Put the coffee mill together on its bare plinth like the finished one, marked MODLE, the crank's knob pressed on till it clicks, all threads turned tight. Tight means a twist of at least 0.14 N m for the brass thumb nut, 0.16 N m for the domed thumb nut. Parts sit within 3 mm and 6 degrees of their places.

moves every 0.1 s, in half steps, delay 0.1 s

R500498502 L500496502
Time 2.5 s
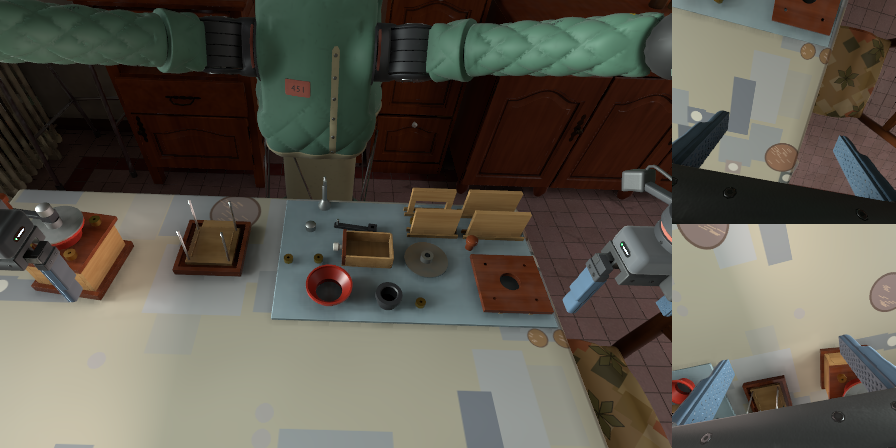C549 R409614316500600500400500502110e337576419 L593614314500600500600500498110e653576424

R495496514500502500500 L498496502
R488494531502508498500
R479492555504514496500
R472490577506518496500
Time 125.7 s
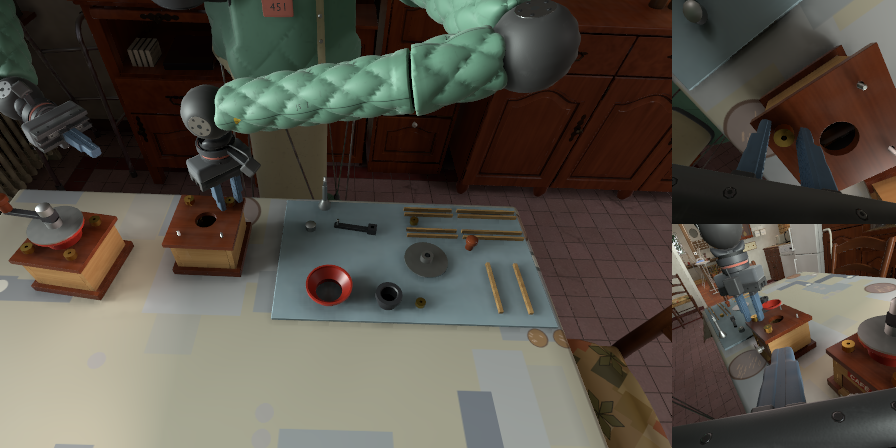C549 R384637411584522450448500414000e296564542 L450656396500600500432500426028e571565389

L502496502500390500500e496508498
L500498502500390500500
L500498504500392500500
L502500504500392500500e498514500
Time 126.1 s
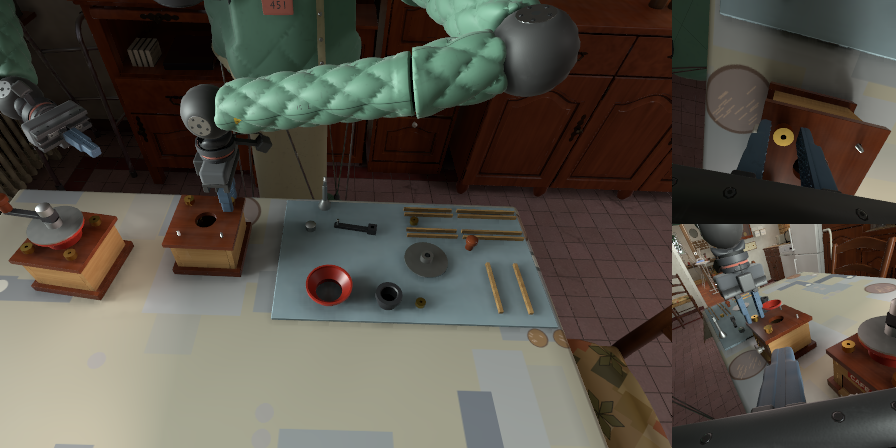C549 R384637412584522450448500414000e296564542 L450656396500600500508500400028e572566389

L502496502498390500500
L502496502498388500500
L502494502500390502500e498512498
L502500502500390502500
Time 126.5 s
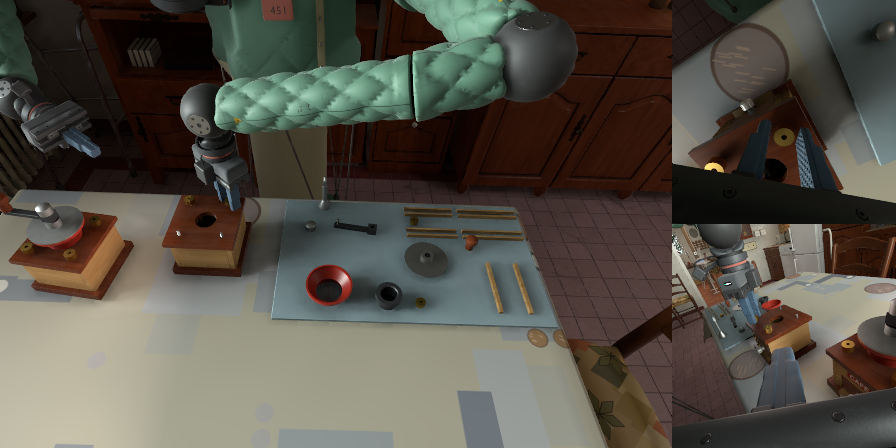C549 R384636411584522450448500414000e296565543 L450655396500600500579499439028e572569389

L500498502500392500500e498512498
L500500504500392500500
L502496502500390500500e496516500
L502498502500390500500
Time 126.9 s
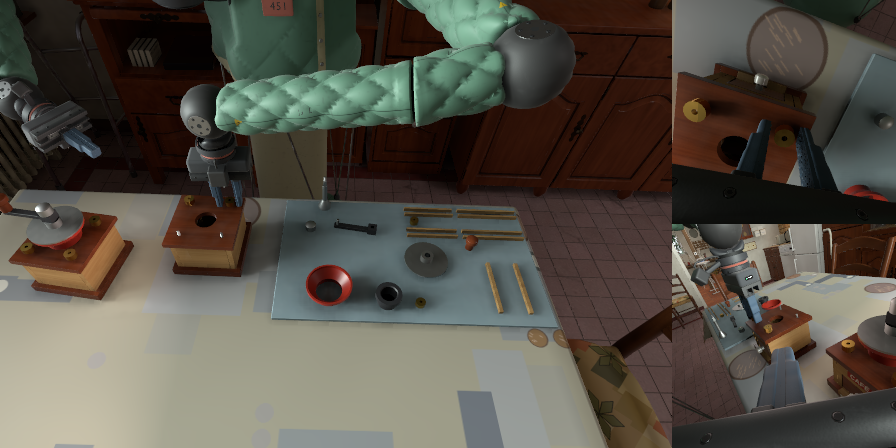C549 R384637411584522450448500414000e296564542 L450656396500600500599500517028e573571389

L502496502500390500500
L502494502500390502500e498510498
L502498502500398500500
L502498502498434500500
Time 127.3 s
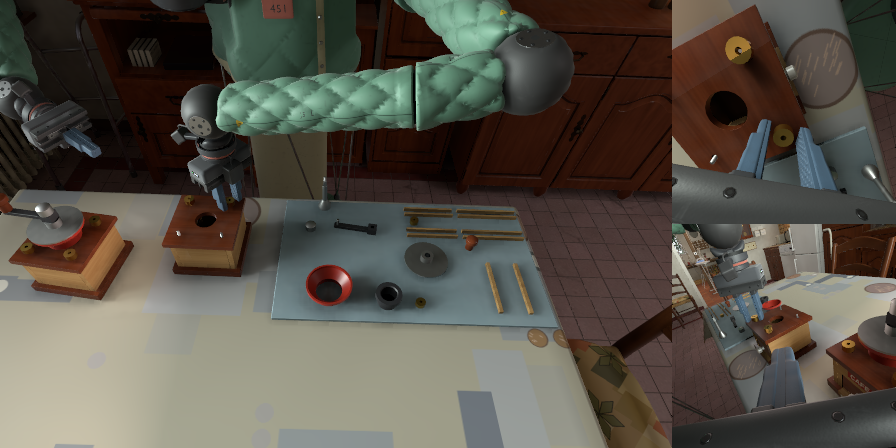C549 R384636411584522450448500414000e296564542 L450655396500600500555500584028e574574389

hold
hold
hold
L500498502500546500487
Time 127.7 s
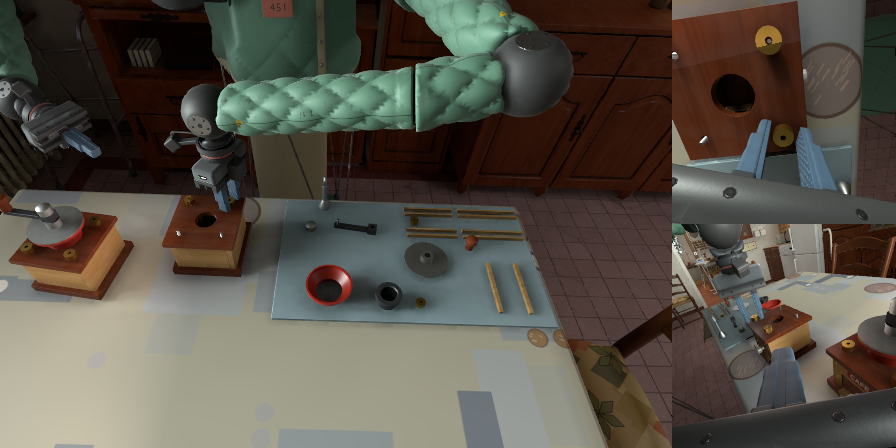C549 R384637411584522450448500414000e296564542 L450656396500600500538500592028e574575389

L500498502500592500500
L502498502500610500500e494488498
L502496502500612500500
L502496502500610500500
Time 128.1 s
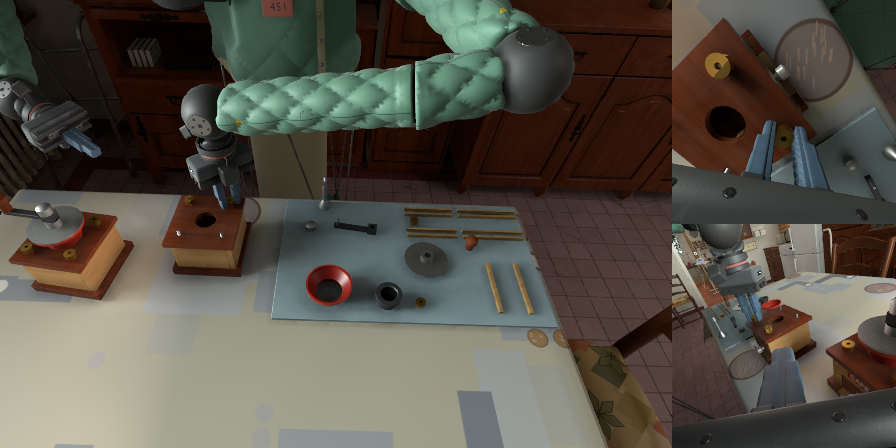C549 R384636411584522450448500414000e296564542 L450656396500600500586500551018e573574389

L502496502500610500496e492484498
L502496502500610500500
L500496502500612500500
L500496502500610500500
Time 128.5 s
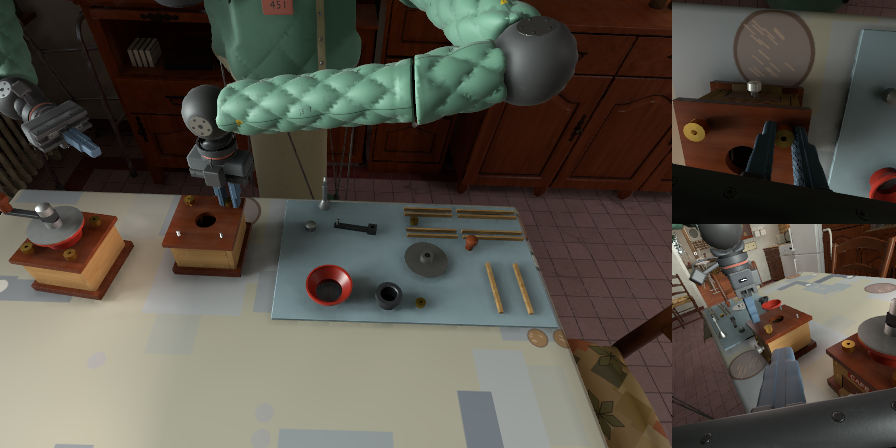C549 R384637411584522450448500414000e296564542 L451656396500600500596500471018e573570389

L500496502500610500500e490486497
L502496502498610500500
L502496502498612500500
L502496502500608500500
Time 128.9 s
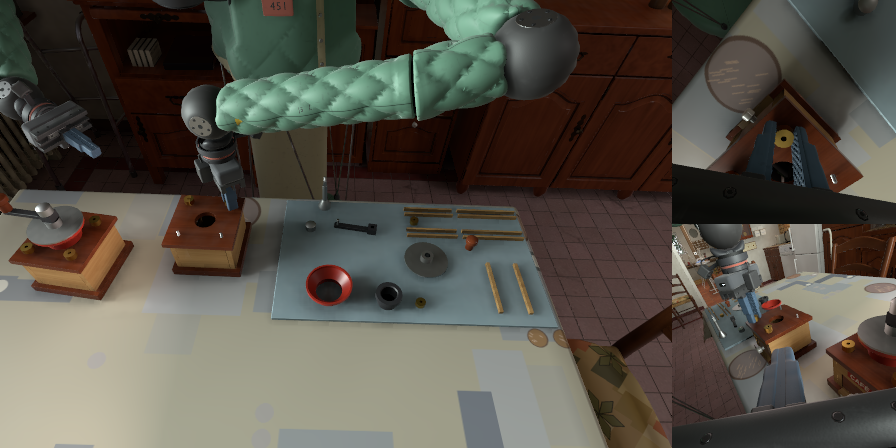C549 R384637411584522450448500414000e296564542 L450656396500600500543500410018e572568389

L502496502500610500500e486492499
L500496502498608500500
L500496504498610500500e490494497
L502496502500608500500
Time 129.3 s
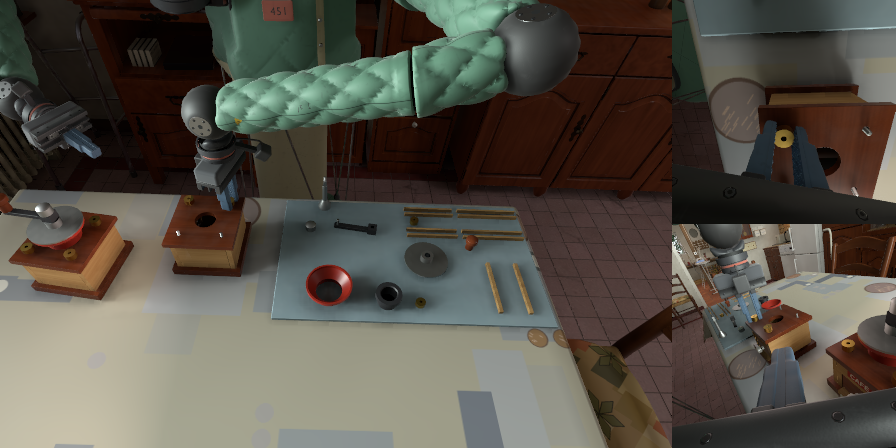C549 R384637411584522450448500414000e296565543 L450656396500600500463500407018e572566389

L502496502500610500500e492492498
L502496502500608500500
L500496502498610500500
L502496502498608500500e488494499
